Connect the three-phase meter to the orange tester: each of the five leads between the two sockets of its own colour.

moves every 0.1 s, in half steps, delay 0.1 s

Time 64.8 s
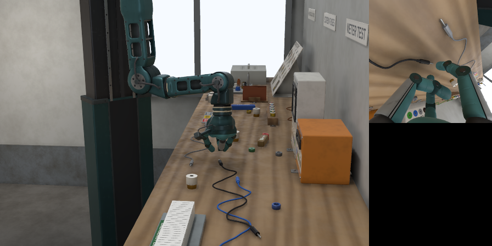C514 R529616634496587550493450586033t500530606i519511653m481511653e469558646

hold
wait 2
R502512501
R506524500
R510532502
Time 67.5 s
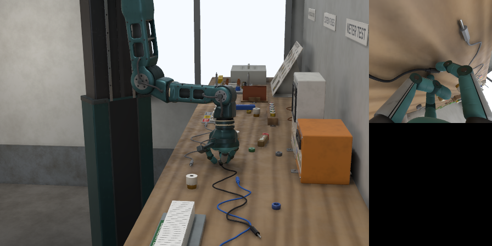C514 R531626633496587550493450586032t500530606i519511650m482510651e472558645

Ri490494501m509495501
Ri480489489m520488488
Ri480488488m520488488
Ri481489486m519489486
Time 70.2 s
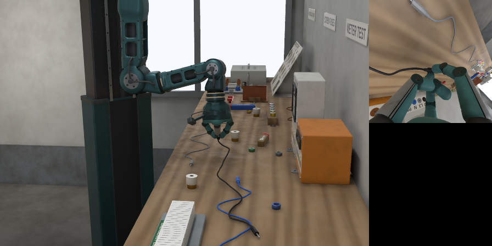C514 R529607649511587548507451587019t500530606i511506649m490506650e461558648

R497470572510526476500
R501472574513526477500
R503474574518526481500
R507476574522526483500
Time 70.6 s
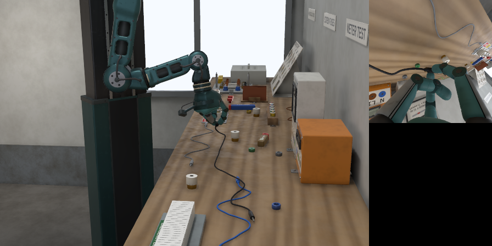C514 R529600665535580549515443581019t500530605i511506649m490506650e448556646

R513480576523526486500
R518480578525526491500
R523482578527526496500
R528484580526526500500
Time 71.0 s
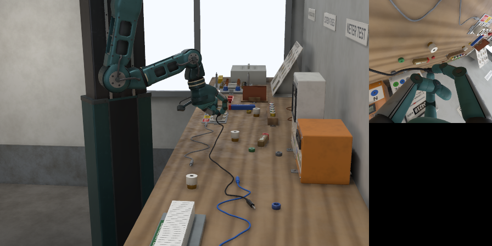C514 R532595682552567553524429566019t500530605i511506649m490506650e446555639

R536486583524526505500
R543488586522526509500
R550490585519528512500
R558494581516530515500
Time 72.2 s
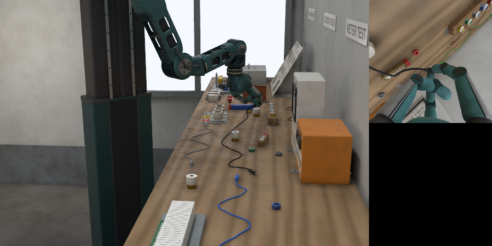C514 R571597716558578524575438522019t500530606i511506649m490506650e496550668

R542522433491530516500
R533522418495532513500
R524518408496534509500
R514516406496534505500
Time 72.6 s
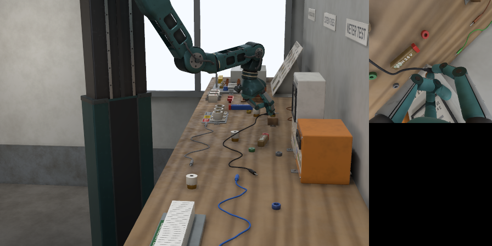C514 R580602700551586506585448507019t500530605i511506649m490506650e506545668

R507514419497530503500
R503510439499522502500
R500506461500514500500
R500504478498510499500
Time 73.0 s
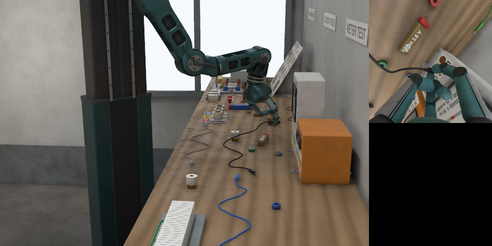C514 R582605684550587495586450490019t500530605i511506649m490506650e507546662

R499502491
hold
hold
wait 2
R503520497
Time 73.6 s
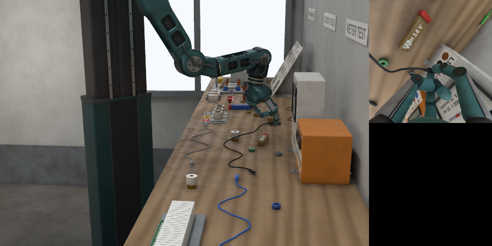C514 R582605682550587493586450488019t500530605i511506649m490506650e506547661

R507540492501498503500
R513544490
R516538491501500503500
R517524496501500503500
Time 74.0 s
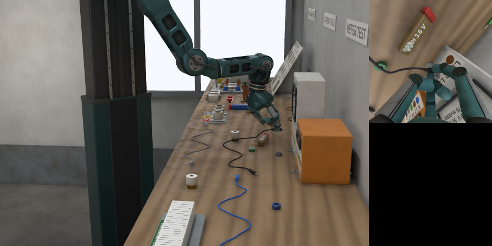C514 R583612681549587493586451488019t500530605i511506649m490506650e508546661

R514510497
hold
hold
hold
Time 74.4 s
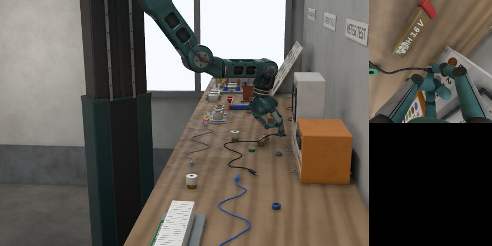C514 R586615680548588494587452488019t500530606i511506649m490506650e512543661

R500500500
hold
hold
hold
R502500501
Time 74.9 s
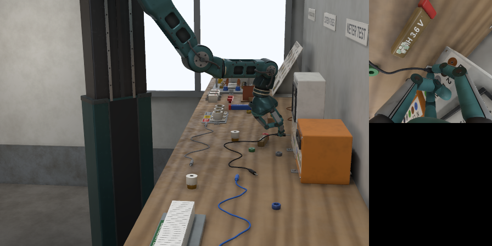C514 R586615680548588494587452488019t500530605i511506649m490506650e512543661

R504500500
R507498499
R509500499
R509500499
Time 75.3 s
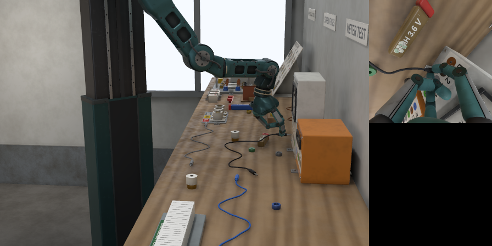C514 R587615680548588494587452488019t500530606i511506649m490506650e513542662

R507500499
R507500499
R507500499
R505500498
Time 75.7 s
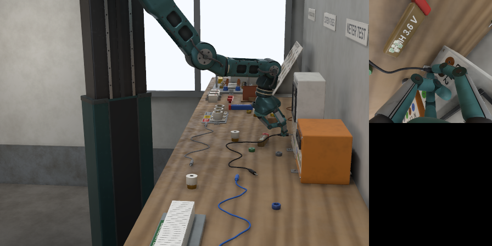C514 R589615680548588494587452488019t500530605i511506649m490506650e515541662

hold
hold
hold
R507500499
R512500498
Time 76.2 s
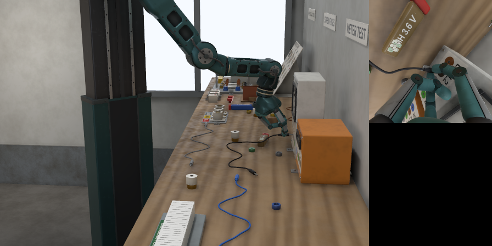C514 R589615680548588494587452488019t500530606i511506649m490506650e516541662

R514498497
R514498497
R510500497
hold
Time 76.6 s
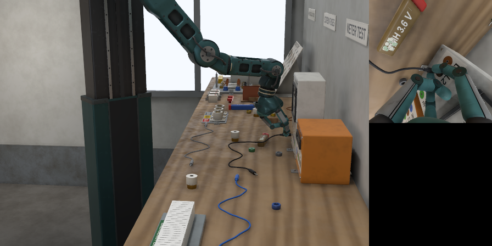C514 R591616680547588494587452488019t500530605i511506649m490506650e518539662

hold
Rt500500501i510506498m490506498
hold
Ri510506498m490506498
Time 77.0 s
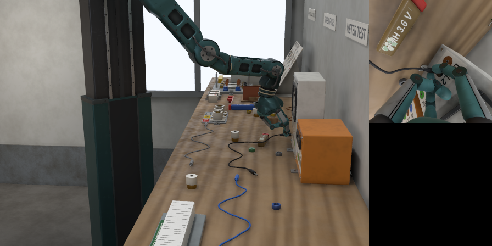C514 R591616679547588494587452488020t500530606i511506648m489506648e518539662

Ri507504502m493504502
Rt500500499i500500504m499500504
Ri496498504m504498504
Ri496498503m504498503
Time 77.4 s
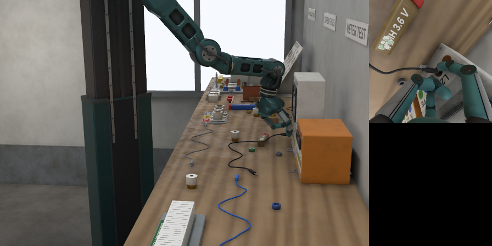C514 R592616679548588494587452488036t500530606i521512649m479512649e519538662

hold
Rt500500501i499499501
hold
hold
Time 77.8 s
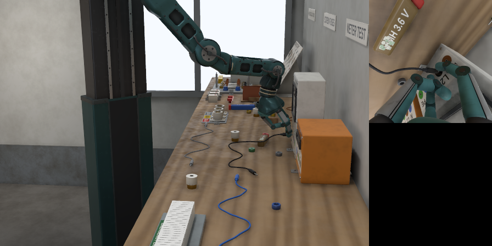C514 R592615679548588494587452488030t500530606i518510652m482510652e519538662

R488500502499500497500
R477500504
R473502502499498497500
R480502503
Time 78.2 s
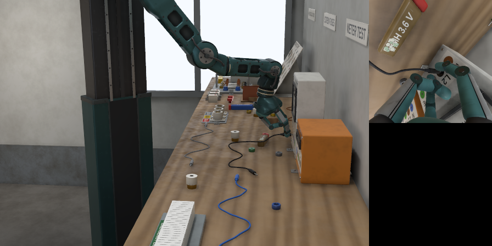C514 R589616680548587493586451488030t500530606i517510652m483510652e515541662

hold
R497502501
hold
R500500500
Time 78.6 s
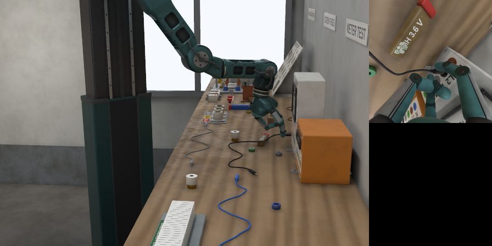C514 R587616680549587494586450489030t500530606i517510652m483510652e512543662

hold
hold
Ri491495500m509495500
Ri480488488m520488488
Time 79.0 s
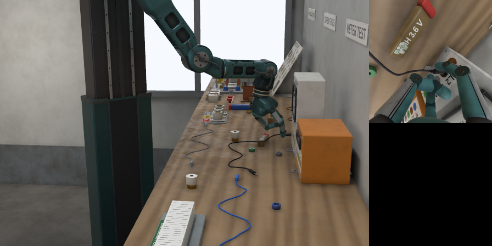C514 R587616680549587494586450489030t500530606i517510652m483510652e512543662

Ri480488487m520488487
Ri481489486m519489486
Ri481489486m519489486
hold
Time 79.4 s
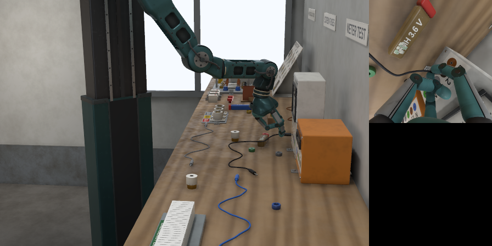C514 R587616680549587494586450489017t500530607i509505649m491505649e512543662

hold
Ri481489486
Rt500500499m519489486
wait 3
R509502499
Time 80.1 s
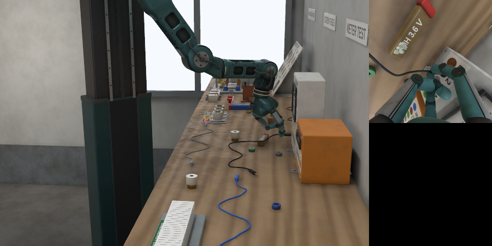C514 R587616680549587494586450489017t500530606i509505649m491505649e512543662

R520502497
R535498494
R548496493t500500501
R545498494
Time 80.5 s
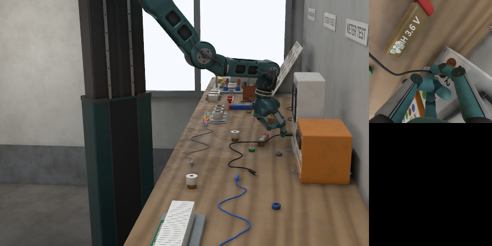C514 R589617680548587494587452490016t500530606i509505648m492505648e516541662

R548498493
Rt500500499
R545498494
R529498497
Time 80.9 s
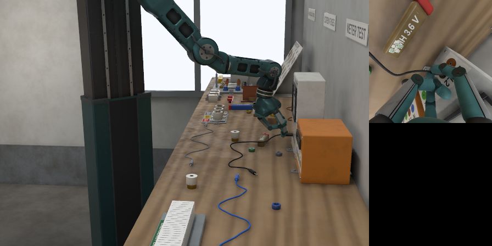C514 R589617680547588494587453490016t500530606i509505648m492505648e519538663

R513498499
R504498500
R498498499
hold
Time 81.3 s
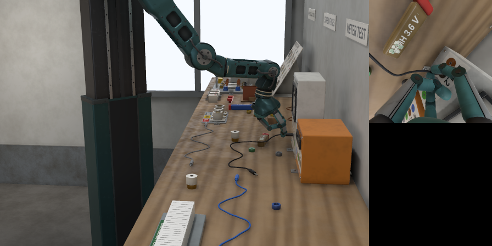C514 R589617680549587494586451489017t500530605i509505648m492505648e515541662

Rt500500501
hold
hold
Rt500500499
hold
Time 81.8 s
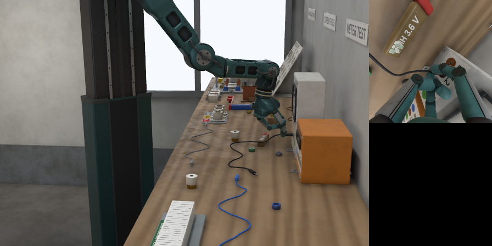C514 R588616680549587494586450489017t500530606i509505649m492505648e514542662

Ri497498496m502499496
Ri510506498m490506498
Rt500500501
Ri510506498m490506498
Ri508505503m492504503
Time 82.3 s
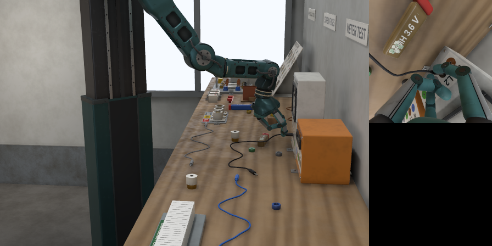C514 R589616680549587494586450489026t500530605i515509646m485508646e514542662

Ri503501505m497502505
Ri498499504m502499504
Ri497498503m503499503
Rm502499502
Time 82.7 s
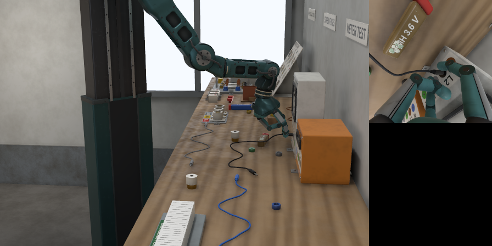C514 R589616680549587494586450489036t500530606i521512650m479512650e514542662

hold
hold
R494480500
R484458496500504500500
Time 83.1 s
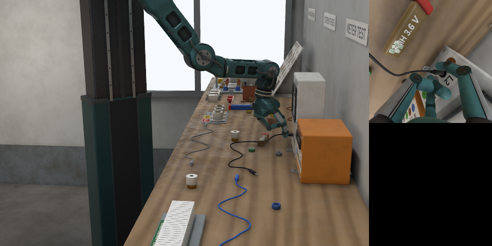C514 R588616680549587494586450489033t500530606i519511652m481511652e514542662

R470446479501514496500
R460444460503526493500
R461462437504534491500
R468482418504536491500
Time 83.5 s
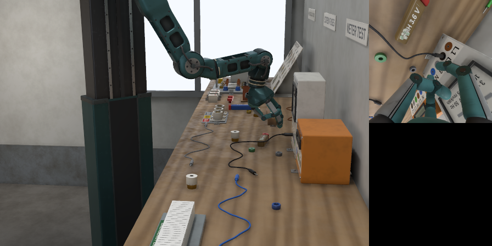C514 R582604674551585488582447477033t500530606i519511652m481511652e505548658

R477494407502536494500
R485498403501536496500
R489502403501536498500
R491504404499536502500
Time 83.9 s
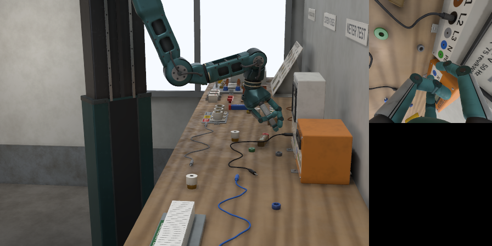C514 R577603653550583476570445455032t500530606i519511652m481511652e496552651

R485508408499538504500
R475512412499538504500
R458520423500536506500
R443526432501536507500
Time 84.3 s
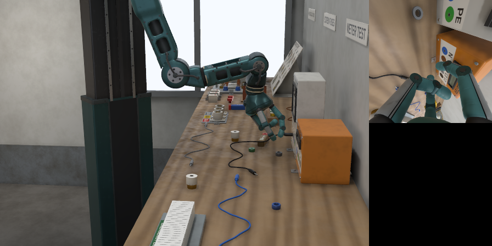C514 R572605633539585464557447437033t500530606i519511652m481511652e495553646

R433530441501536507500
R433530447500534506500
R440528457499530504500
R452522468499524502500
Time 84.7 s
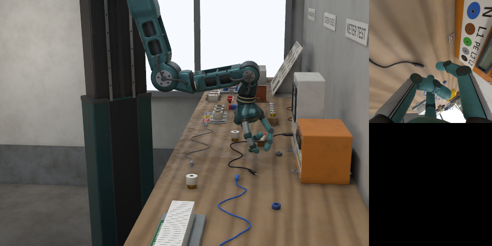C514 R558612620524587456541450424032t500530606i519511652m481511652e487555643

R470514479499514502500
R485508490500508500500
R493504495
hold
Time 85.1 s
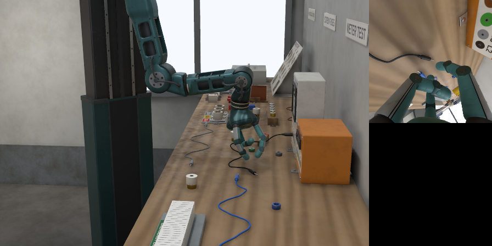C514 R552615616519587454533450420033t500530606i519511652m481511652e482556643

hold
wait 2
R501510503
R503522503499502502500
R505532504499504502500
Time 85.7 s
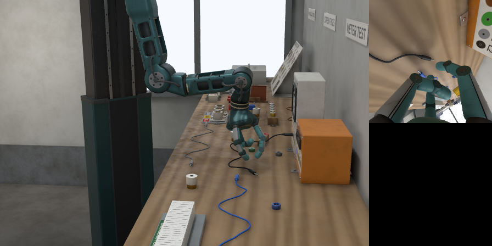C514 R552615616519587454533450420033t500530606i519511652m481511652e482556643

R505534504
R503534503
R500530500
R500522500
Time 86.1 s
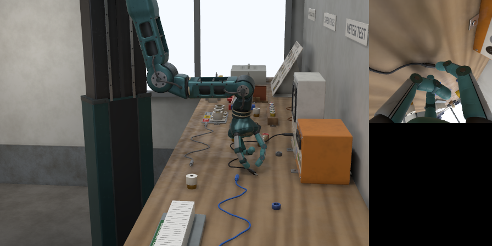C514 R553623617518587453532450420032t500530606i519511652m481511652e484556643

R500514500
hold
hold
hold
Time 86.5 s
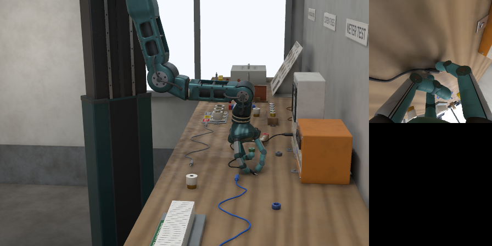C514 R553626617518587453532450420033t500530606i519511652m481511652e485556643

hold
hold
Ri491495500m508495500
Ri480488488m520489489
Ri480488488m520488488
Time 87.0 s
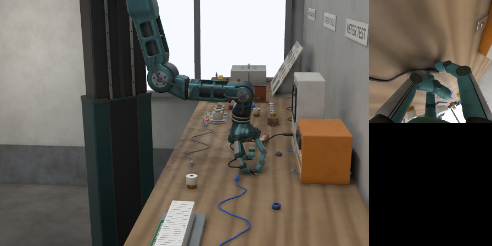C514 R553626617518587453532450420030t500530606i517510652m482510652e485556643

Ri481489486m519489486
Ri481489486m519489486
hold
hold
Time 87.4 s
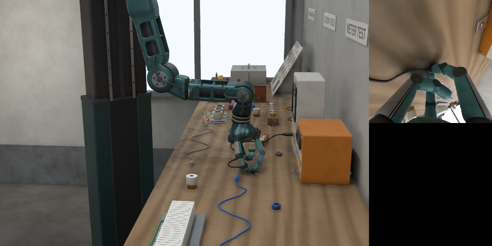C514 R553626617518587453532450420020t500530606i510506649m489506650e485556643

Rt500500499
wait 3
R500490500
R500476500
R500464500
R500454500
